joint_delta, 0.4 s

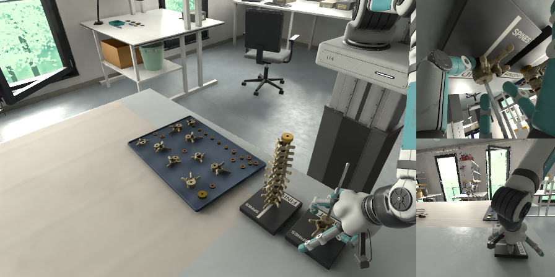R joints -40 68 71 -22 70 153, 526 272 59, -10 -55 -83, -14 -82 56, 54, tips 0 -36 147, 106 -34 134, 21 28 146, -21 28 147, -107 -34 134. Torso joints 887. Base. Camera 1010 463 626, -45 -68 -59, -83 56 -2

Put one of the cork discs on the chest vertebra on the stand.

R500448531503519492501t500501500i507498495m500500500r500500500l493498495
